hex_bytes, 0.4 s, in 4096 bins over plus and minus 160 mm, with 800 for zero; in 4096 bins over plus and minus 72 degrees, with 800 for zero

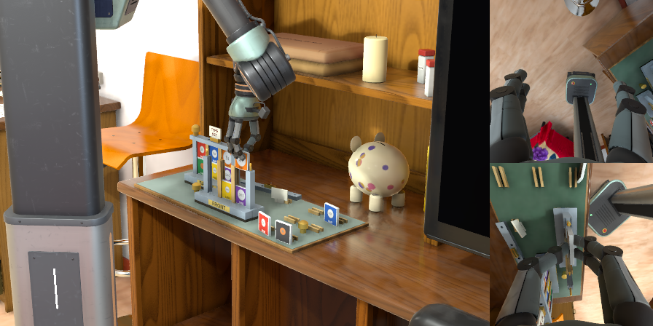R -8 567 1954, -8 99 -7, -73 -11 -68, 0, tips 0 -10 144, 12 8 146, -12 7 146. L -498 457 2286, 0 100 0, 100 0 -7, 126, tips 0 75 145, 12 -74 147, -12 -74 147. Base. Camera 741, 0 29 96, 100 0 0

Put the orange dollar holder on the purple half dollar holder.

7FF7F585E800800800FFF800800800800800800800800800800800800800800800000800800800800800800800800800800800800
